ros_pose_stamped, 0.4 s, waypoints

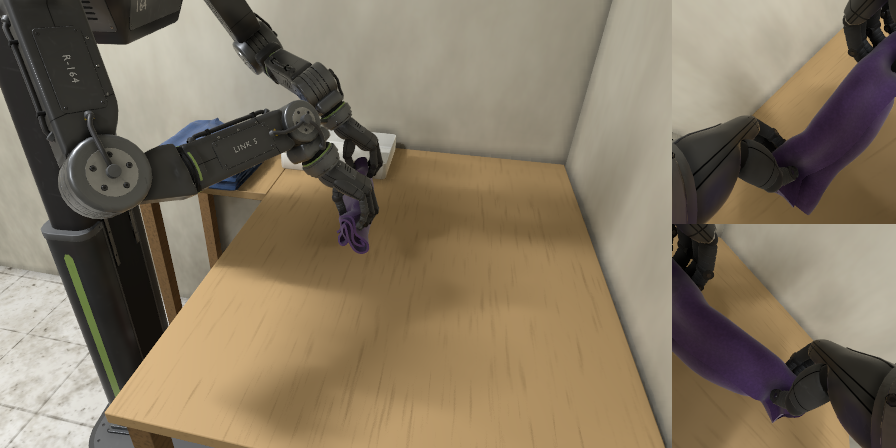R 464 -94 155, 2 0 -100, 100 4 2, 12, tips 13 29 104, 17 54 105, 3 54 105, -11 52 103, -23 51 92. L 463 77 157, 2 0 -100, -100 9 -2, 12, tips 13 -28 104, 18 -53 105, 3 -53 105, -10 -50 102, -24 -50 92. Base. Camera 526 -826 612, -11 84 -54, 99 13 0
right_pose: {position: {x: 0.4640, y: -0.0936, z: 0.1552}, orientation: {x: 0.691, y: 0.722, z: 0.006, w: 0.005}}
right_gripper: {position: 0.0123}
right_thumb: {thumb_x: 0.0134, thumb_y: 0.0293, thumb_z: 0.1036}
right_index: {index_x: 0.0172, index_y: 0.0539, index_z: 0.1048}
right_middle: {middle_x: 0.0028, middle_y: 0.0545, middle_z: 0.1045}
right_ring: {ring_x: -0.0109, ring_y: 0.0518, ring_z: 0.1032}
right_little: {little_x: -0.0231, little_y: 0.0514, little_z: 0.0920}
left_pose: {position: {x: 0.4632, y: 0.0769, z: 0.1568}, orientation: {x: -0.673, y: 0.739, z: -0.006, w: 0.005}}
left_gripper: {position: 0.0121}
left_thumb: {thumb_x: 0.0131, thumb_y: -0.0283, thumb_z: 0.1038}
left_index: {index_x: 0.0184, index_y: -0.0535, index_z: 0.1049}
left_middle: {middle_x: 0.0030, middle_y: -0.0525, middle_z: 0.1045}
left_ring: {ring_x: -0.0105, ring_y: -0.0503, ring_z: 0.1025}
left_little: {little_x: -0.0235, little_y: -0.0502, little_z: 0.0921}
base: {forward: 0.0000, left: 0.0000, turn_left: 0.000}

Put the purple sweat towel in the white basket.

right_pose: {position: {x: 0.4640, y: -0.0934, z: 0.1550}, orientation: {x: 0.691, y: 0.722, z: 0.004, w: 0.005}}
right_gripper: {position: 0.0006}
right_thumb: {thumb_x: 0.0150, thumb_y: 0.0469, thumb_z: 0.0962}
right_index: {index_x: 0.0170, index_y: 0.0421, index_z: 0.1009}
right_middle: {middle_x: 0.0033, middle_y: 0.0500, middle_z: 0.1035}
right_ring: {ring_x: -0.0106, ring_y: 0.0492, ring_z: 0.1025}
right_little: {little_x: -0.0231, little_y: 0.0513, little_z: 0.0920}
left_pose: {position: {x: 0.4632, y: 0.0768, z: 0.1564}, orientation: {x: -0.674, y: 0.739, z: -0.006, w: 0.005}}
left_gripper: {position: 0.0000}
left_thumb: {thumb_x: 0.0153, thumb_y: -0.0482, thumb_z: 0.0957}
left_index: {index_x: 0.0176, index_y: -0.0421, index_z: 0.1010}
left_middle: {middle_x: 0.0032, middle_y: -0.0475, middle_z: 0.1028}
left_ring: {ring_x: -0.0101, ring_y: -0.0468, ring_z: 0.1012}
left_little: {little_x: -0.0235, little_y: -0.0492, little_z: 0.0921}
base: {forward: 0.0000, left: 0.0000, turn_left: 0.184}
